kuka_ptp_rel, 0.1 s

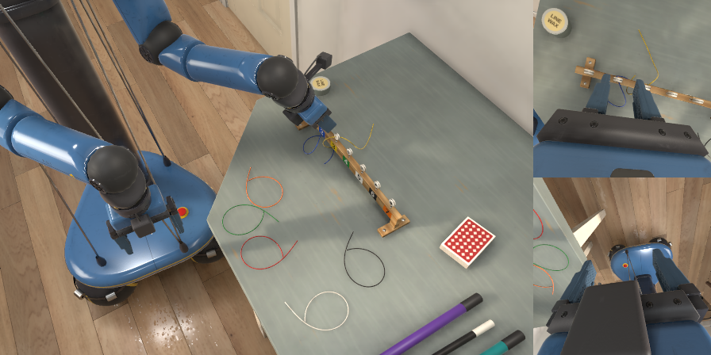R joints -36 31 68 0 -99 36, 515 100 887, 0 0 -100, 0 -100 0, 94. L joints 30 9 98 -28 -96 -116, 407 526 896, -11 48 -87, 98 17 -3, 38. Torso joints 725. Camera 1013 194 1676, -55 17 -82, 40 91 -8

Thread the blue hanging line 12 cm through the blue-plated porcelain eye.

L: PTP_REL {A1 -3.35, A2 0.44, A3 -3.42, A4 -4.12, A5 0.21, A6 5.55}
L: GRIP(17.1)
